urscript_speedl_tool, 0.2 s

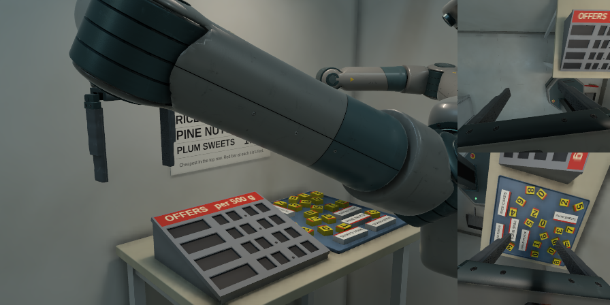R 308 315 1363, 0 100 0, -69 0 72, 120. L -162 174 740, 0 100 0, 68 0 73, 128. Base. Camera 510, 0 20 98, 100 2 0

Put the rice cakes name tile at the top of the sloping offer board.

speedl(in_tool([0.099, -0.123, 0.102, -0.01, -0.01, -1.22]), a=5) # right
rq_move(16) # right
speedl(in_tool([0.000, 0.000, 0.000, 0.00, 0.00, 0.00]), a=5) # left
rq_move(0) # left
set_base([0.000, 0.000, 0.00])
